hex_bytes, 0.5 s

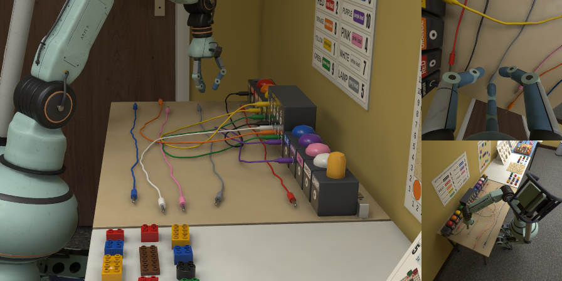R -6 463 2054, 9 100 -1, -100 9 2, 31, tips 0 -24 147, 20 12 147, -20 12 147. Base. Camera 1292, 0 29 96, 100 -1 0

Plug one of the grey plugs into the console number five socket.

5F88F896B765813572C84800800800800800800800800800800800800
